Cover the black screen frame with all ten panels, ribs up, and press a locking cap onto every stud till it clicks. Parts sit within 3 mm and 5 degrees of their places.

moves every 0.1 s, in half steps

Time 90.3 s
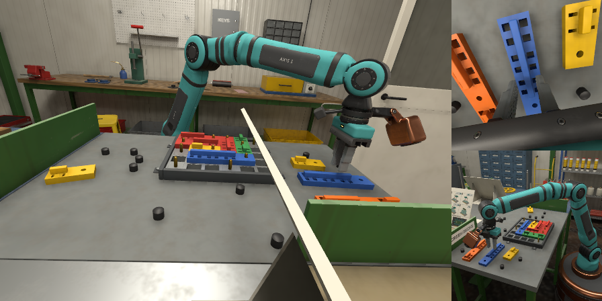C523 R584561381500600500499500600029

hold
R496510501
R496522501
R497534502
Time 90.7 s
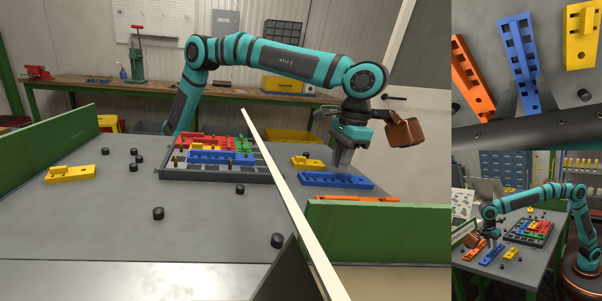C523 R584563381500600500499500600029

R497540502
R497534502
R498524501
hold
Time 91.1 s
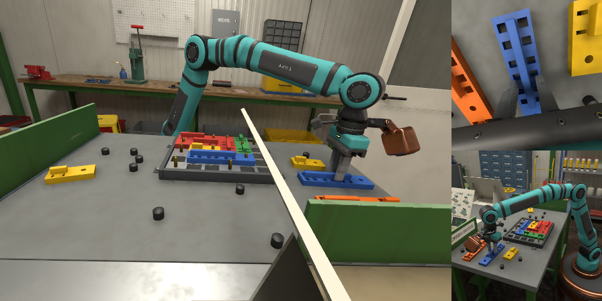C523 R584569381500600500499500600029

R498504501
hold
R496498501500500500471
hold
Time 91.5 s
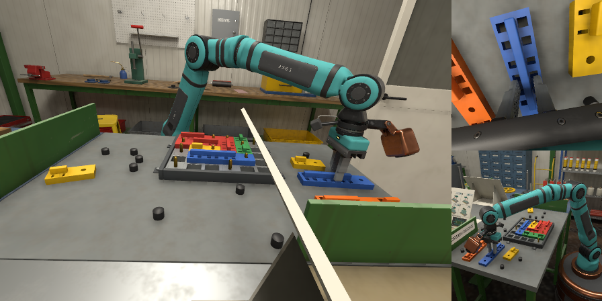C523 R584569381500600500499500600013

hold
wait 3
R498480501
R497460502
R489422508499498498500
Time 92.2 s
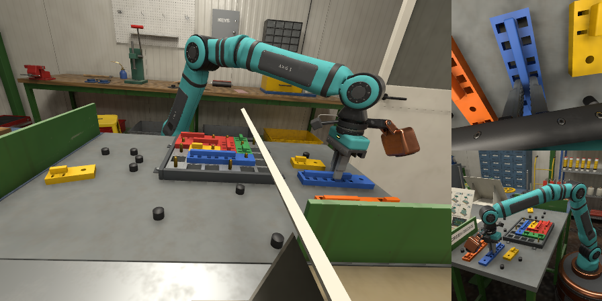C523 R583568381499600500499500600011

R474394516499492498500
R447392533499468498500
R423412547500442500500
R407444559500416500500
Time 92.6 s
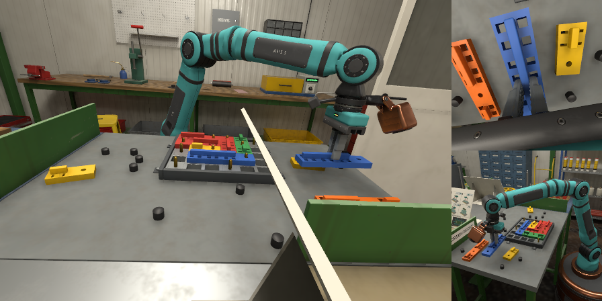C523 R578554385500600499487501599011

R401468561501404502500
R399484562501396502500
R399492562501394502500
R399494562501394502500
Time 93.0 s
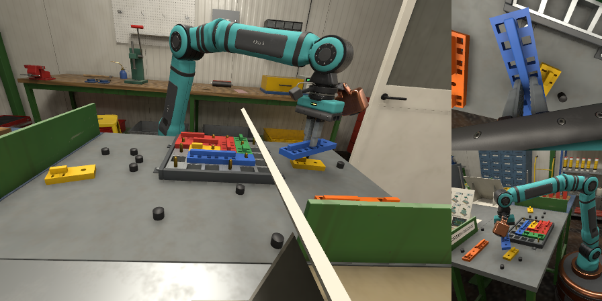C523 R563550394500600499439501579011

R399496562500394500500
R401496561500394500500
R399498562501396502500
R397502566501402502500
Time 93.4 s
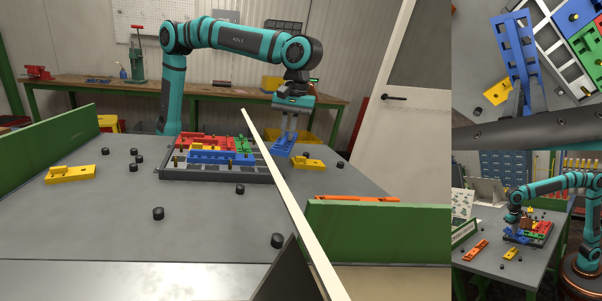C523 R549550403501600499406501535011

R395508567501414502500
R410516557501438502500
R431520541
R459516525
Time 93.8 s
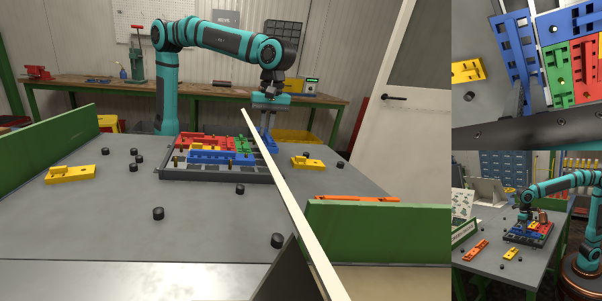C523 R535552412500600500400500498011

hold
hold
hold
hold
R498506501
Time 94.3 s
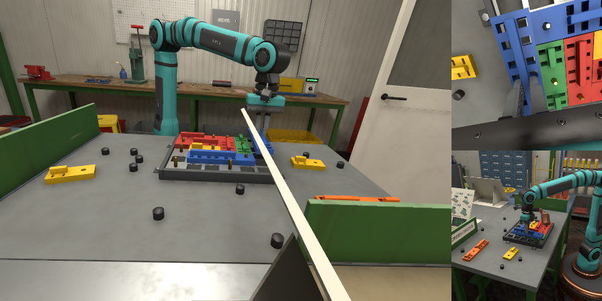C523 R533554413500600500400500496011

R498516501499498498500
R498524501
R498528501
R498526501
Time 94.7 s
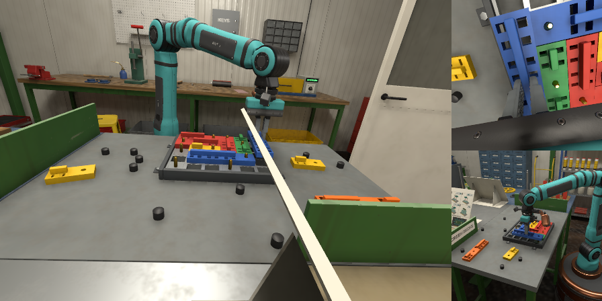C523 R533557413500600500400500495011

R497524502
R497522502
R497520502
R498524501
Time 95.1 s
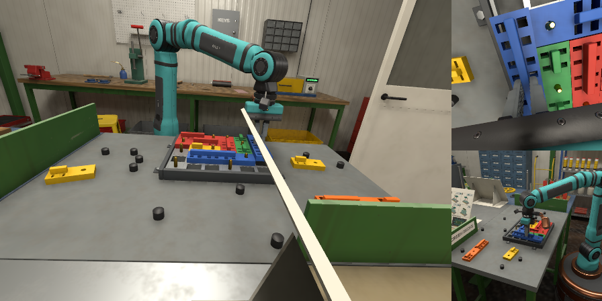C523 R533560413500600498400500495012

R498526501
hold
hold
hold
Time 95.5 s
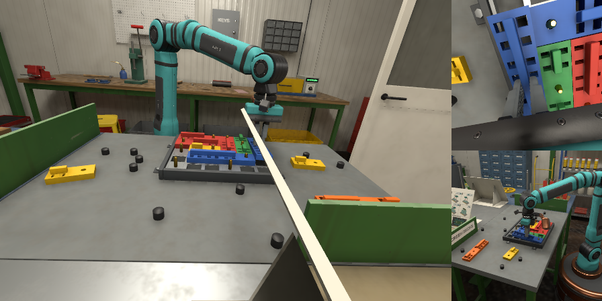C523 R533561414500600499400500495011

R497508500
R497496500
R497480500
R497464500
R497452500
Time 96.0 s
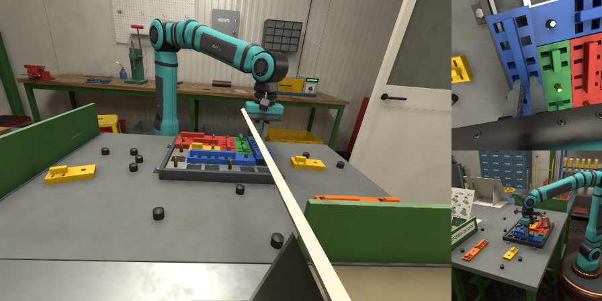C523 R533559414500600501400500495011

R497452500
R497464500
hold
hold
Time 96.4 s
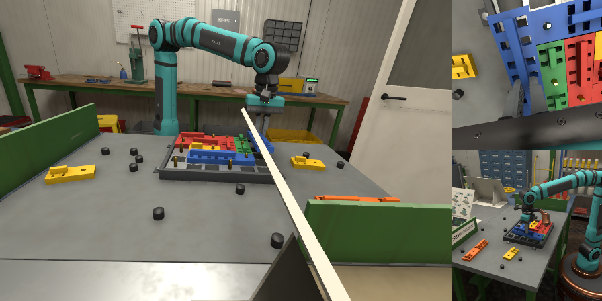C523 R532554413500600500400500495011

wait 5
R498496501
hold
hold
R501500502510500500500
R501504502518500502500
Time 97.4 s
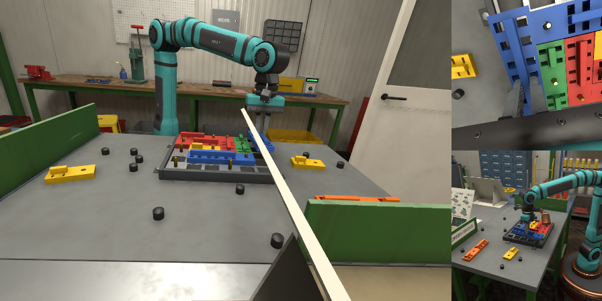C523 R533554413500600500400500495011

R501508502520500501500
R500514500
R498518501
R497522502
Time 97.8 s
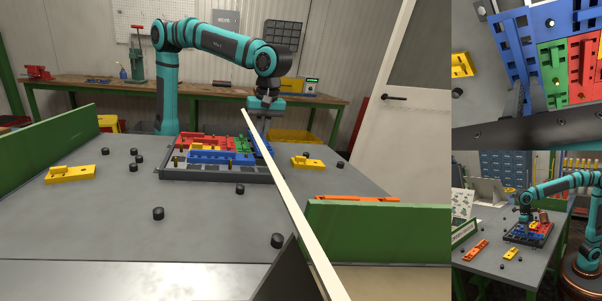C523 R533556413500600509400500495011

R498524501
R498524501
R498522501
R498522501
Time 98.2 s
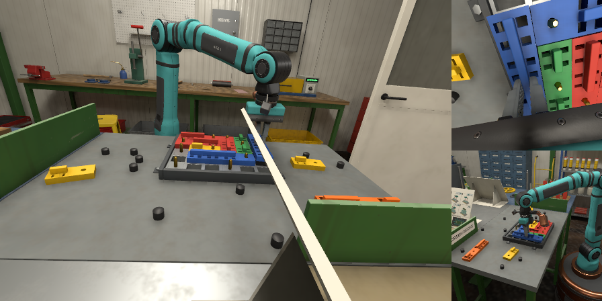C523 R533560413500600509400500495011

R498520501
R498518501
R498512501501500502500
hold
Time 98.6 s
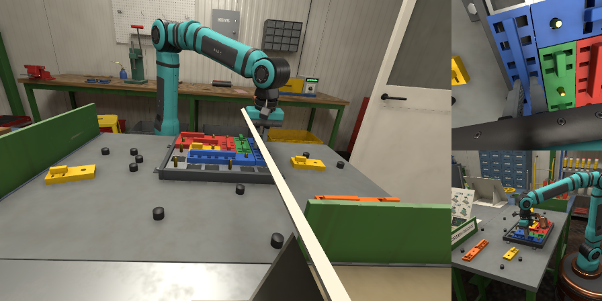C523 R533564413500600509400500495011

hold
hold
R498500501500500500518
hold
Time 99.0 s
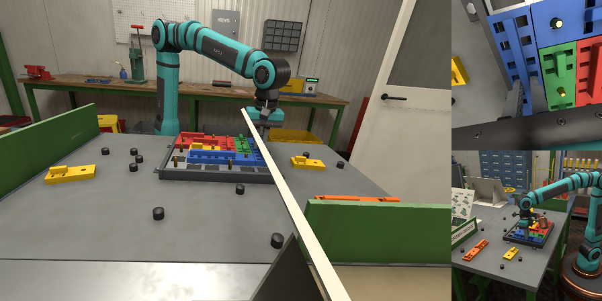C523 R533564413499600509400500495024

hold
hold
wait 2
R497480502
R502464496500502500500
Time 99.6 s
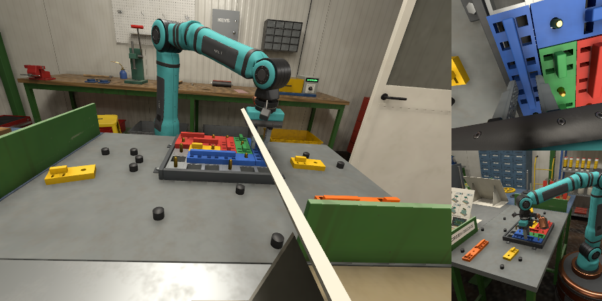C523 R533563413499600509400500495029

R522448469499510498500
R548446439497522500500
R571458410497546500500
R583472396496570501500
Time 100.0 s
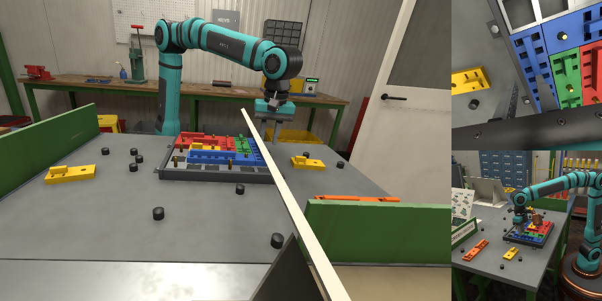C523 R540556405501600508400500508029

R589486390494586502500
R588494389494596502500
R588496389494600502500
R588498389494600502500
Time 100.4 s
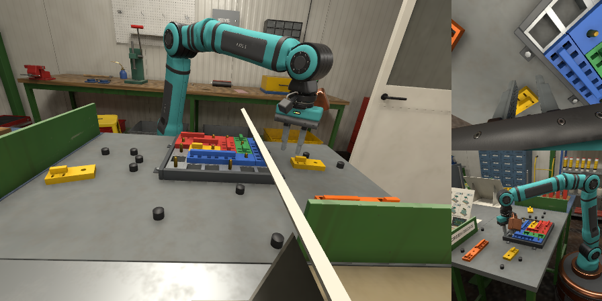C523 R553555388502600505416499554029

R588498389494600502500
R588498389494600502500
R586500390495602503500
R586502390495600503500
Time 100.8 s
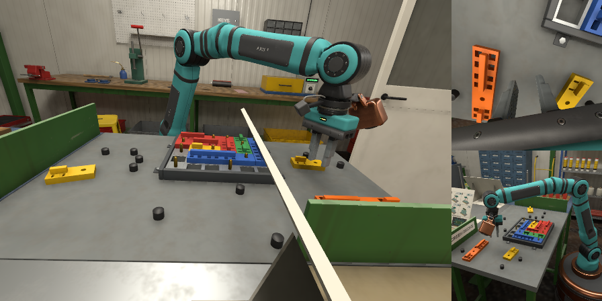C523 R567555371502600502455499589029

R588510389496590505500
R584520391495574503500
R568532412497550502500
R546536440
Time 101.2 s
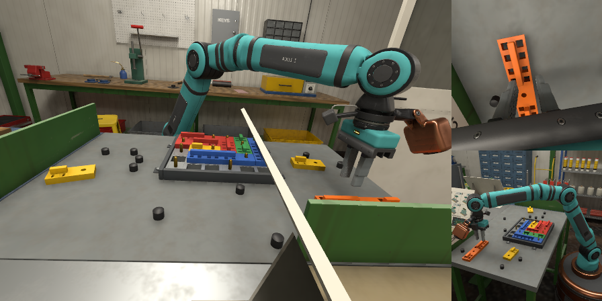C523 R579558356500600500491500600029

R524526471
R509514489
hold
hold
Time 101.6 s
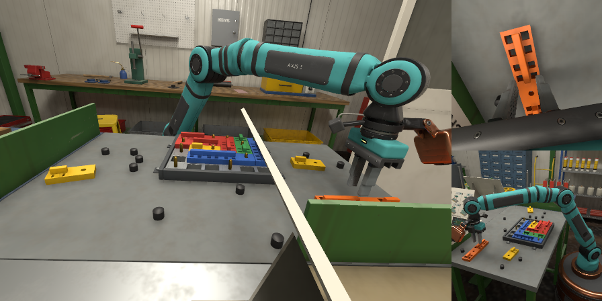C523 R581561353500600500494500600029

hold
hold
R497508500
R497522500
R497534500
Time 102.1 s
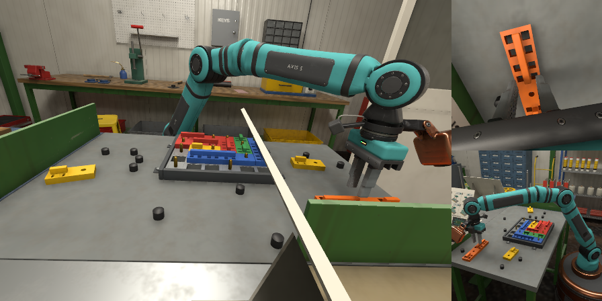C523 R581562353500600500494500600029

R498540501
R498534501
R498524501
R498512501
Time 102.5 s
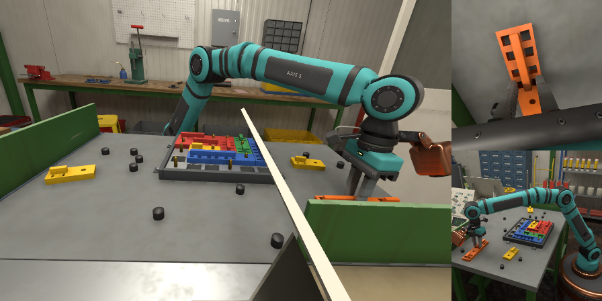C523 R581568353500600500493500600029

hold
hold
R497498502500500500471
hold
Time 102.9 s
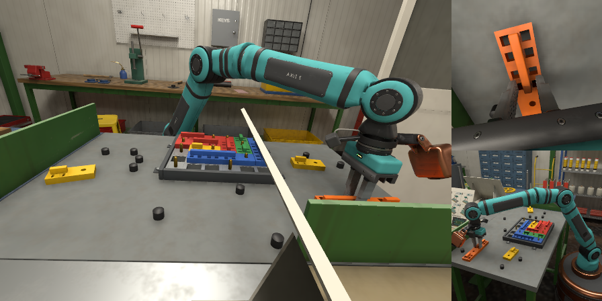C523 R581569353500600500493500600026

hold
hold
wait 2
R497480500
R496458501
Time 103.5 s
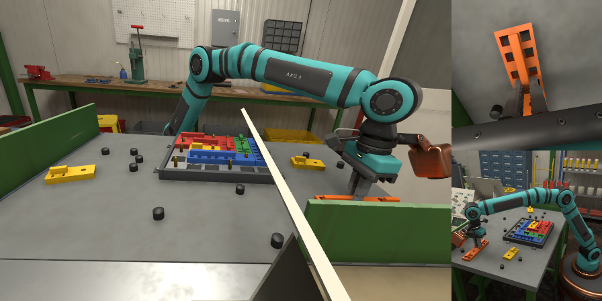C523 R581569353500600500494500600011

R486420505500504500500
R472392512500514500500
R453394524500540500500
R436416531500568500500
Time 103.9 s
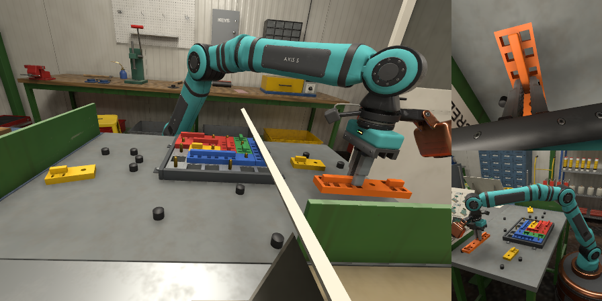C523 R577555355500600500504500600011

R428446534500590500500
R430468533500602500500
R433482533500606500500
R436490531499608498500
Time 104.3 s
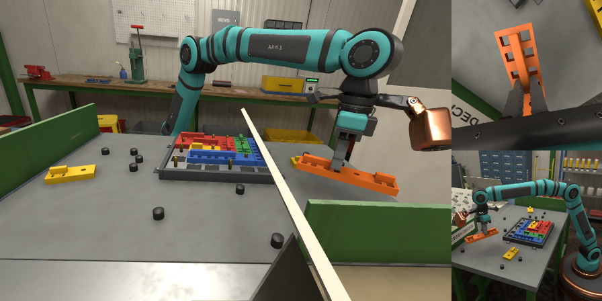C523 R567550360500600500553500585011

R436494531499608498500
R438494530499610498500
R438496530500610500500
R438496530500610500500
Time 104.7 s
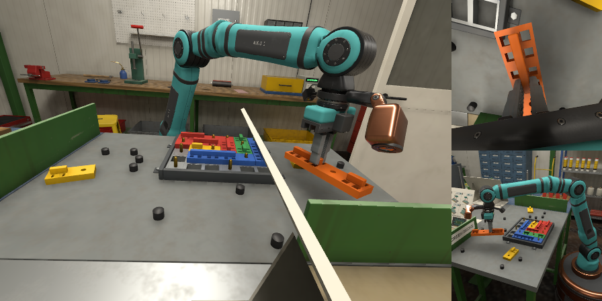C523 R558550364501600500591500542011

R438496530500610500500
R436494531500610500500
R437496532501608502500
R437496532501608502500
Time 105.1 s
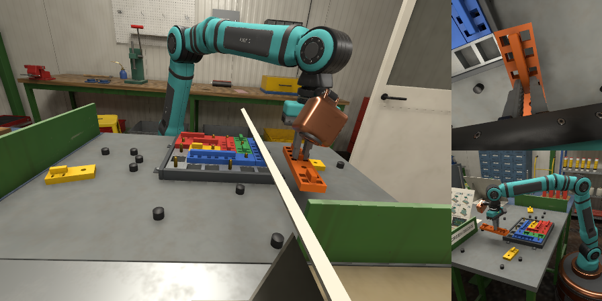C523 R549550368501600500599499486011

R438496530501608502500
R438496530500610500500
R438496530500610500500
R438496530500610500500
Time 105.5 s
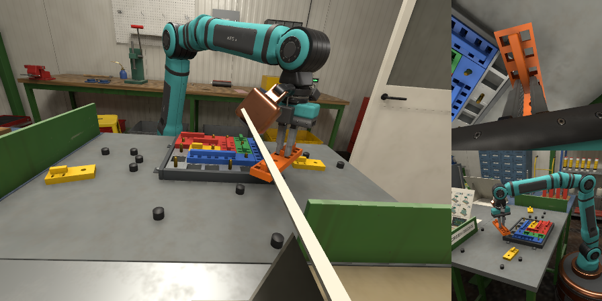C523 R540550373501600500576499435011

R438496530501610502500
R434498532501608502500
R425502536501604502500
R416506540500596500500
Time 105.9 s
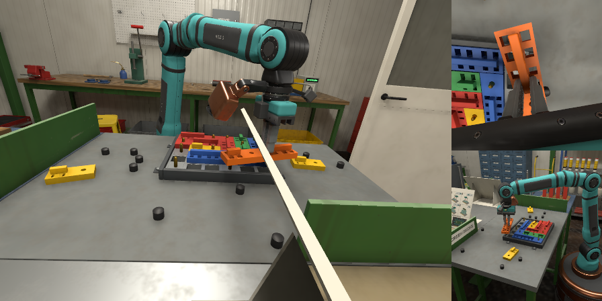C523 R530551377500600500529500404011

R422514538500570500500
R436520531500542500500
R460518519
R478512511501508502500
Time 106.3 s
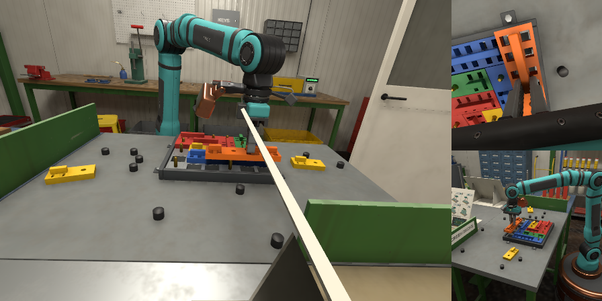C523 R521554382501600500505500400011

hold
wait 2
R498496501
hold
R498504501
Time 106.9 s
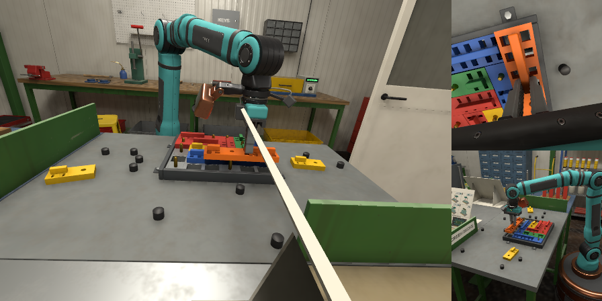C523 R520554382500600500504500400011

R496514501
R496522501
R496526501
R498526501
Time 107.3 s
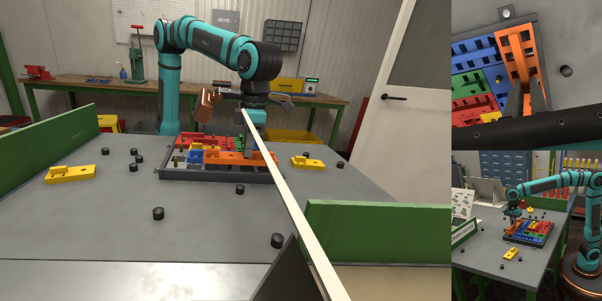C523 R520558382500600500504500400011

R498524501
R500522503498500501500
R500522503
R500520503
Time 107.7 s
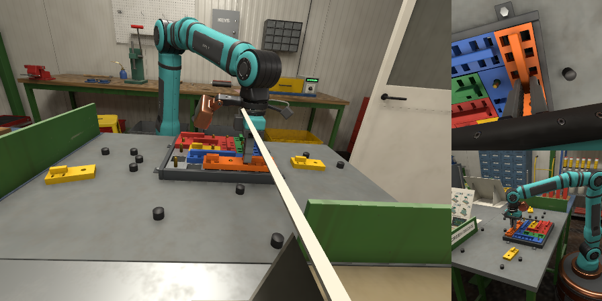C523 R520562382500600500504500400011

R498518501
hold
R498504501
hold
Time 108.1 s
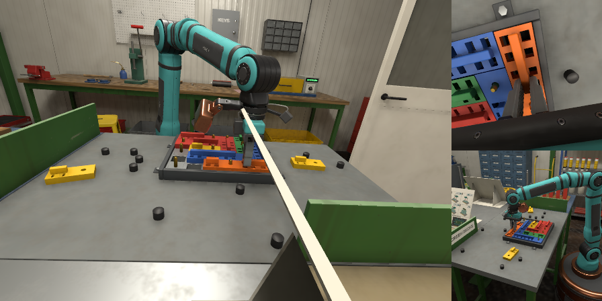C523 R520564382500600500504500400011

hold
hold
R498500501500498500518
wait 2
R498498501500500500500
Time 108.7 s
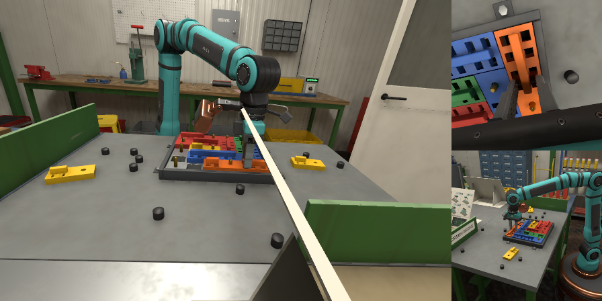C523 R520564382500600500505500400029

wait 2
R498480501
R506462505
R538448522500502500500
R578444540500504500500
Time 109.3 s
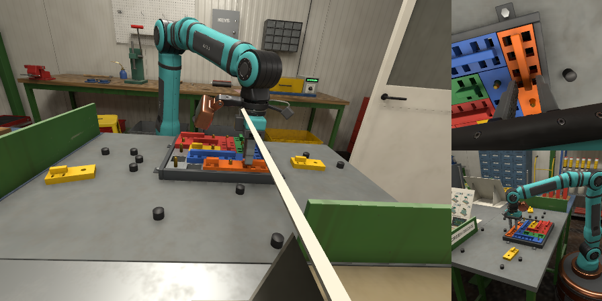C523 R521560383500600500505500400029

R617458561500506500500
R644472572500508500500
R658488581500510500500
R662496583502512499500
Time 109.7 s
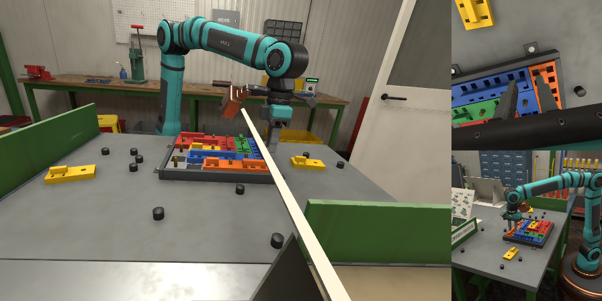C523 R540555392499600500501500400029

R660508583500512497500
R648518577500510497500
R614532561
R576536542
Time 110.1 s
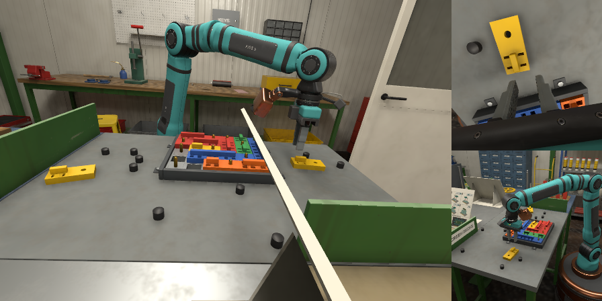C523 R563557403499600499495499400029

R541530523
hold
hold
hold
